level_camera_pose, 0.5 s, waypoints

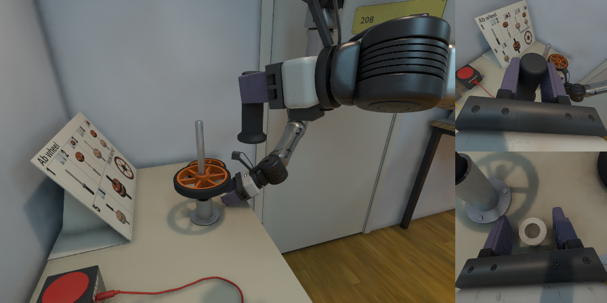R -10 451 671, -86 50 -3, -4 0 100, 58. L 43 58 366, -72 19 67, 68 0 73, 33. Base. Camera 475, -1 40 91, 100 1 0
R498613418414550497496500600058 L511515342428519567568500573033 B500500500

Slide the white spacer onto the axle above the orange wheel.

R497613418414551497496500600018 L511514341428519567568500573000
